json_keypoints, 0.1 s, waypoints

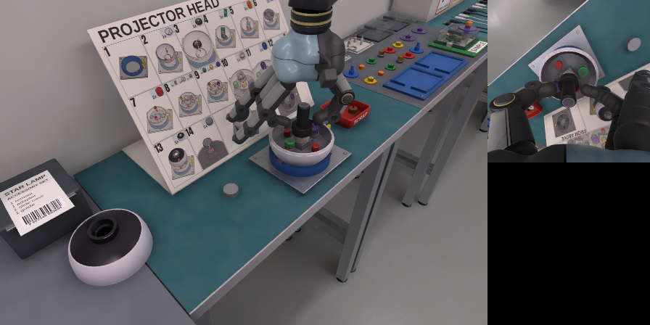R 556 -382 86, 0 -1 -100, 71 71 0, 40, tips 0 -33 157, 30 119 162, 0 31 160, -30 125 157. Camera 313 72 439, 49 -57 -66, -78 -62 -4
{"arm": {"points": [555.7, -381.1, 206.2, 534.7, -403.1, 86.3, 576.9, -360.6, 86.1], "thumb": [0.0, -32.5, 157.4], "index": [30.3, 118.8, 162.1], "middle": [0.0, 30.7, 160.0], "ring": [-30.3, 124.7, 156.9]}}

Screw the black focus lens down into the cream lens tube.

{"arm": {"points": [555.7, -379.0, 204.6, 544.9, -407.3, 84.7, 567.2, -351.9, 84.5], "thumb": [0.0, -32.4, 157.5], "index": [30.3, 124.4, 156.4], "middle": [0.0, 30.8, 159.9], "ring": [-30.3, 124.4, 157.7]}}
